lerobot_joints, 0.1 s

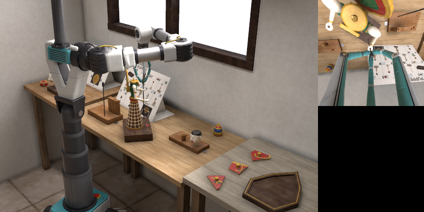R joints 99 54 -94 114 -86 85 -162, 447 -155 298, 8 8 -99, 74 67 11, 8, tips 0 -9 199, 10 6 201, -10 6 201. Torso joints 399. Base. Camera -1298 -1363 1104, 77 48 -42, 53 -85 0
{"j1.pos": 99.4, "j2.pos": 54.4, "j3.pos": -93.6, "j4.pos": 114.5, "j5.pos": -86.1, "j6.pos": 85.1, "j7.pos": -162.2, "grip.pos": 5, "thumb_x.pos": 0.0, "thumb_y.pos": -8.7, "thumb_z.pos": 198.6, "index_x.pos": 9.7, "index_y.pos": 6.0, "index_z.pos": 200.9, "middle_x.pos": -10.2, "middle_y.pos": 5.7, "middle_z.pos": 200.8, "t1.pos": 398.6, "forward.pos": 0.0, "left.pos": 0.0, "turn_left.pos": 0.0}

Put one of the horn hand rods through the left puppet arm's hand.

{"j1.pos": 99.3, "j2.pos": 54.4, "j3.pos": -93.7, "j4.pos": 114.5, "j5.pos": -86.2, "j6.pos": 85.0, "j7.pos": -162.1, "grip.pos": 0, "thumb_x.pos": 0.0, "thumb_y.pos": 3.3, "thumb_z.pos": 194.6, "index_x.pos": -4.3, "index_y.pos": -3.2, "index_z.pos": 195.0, "middle_x.pos": 4.2, "middle_y.pos": -4.1, "middle_z.pos": 194.7, "t1.pos": 398.6, "forward.pos": 0.0, "left.pos": -0.1, "turn_left.pos": 0.0}
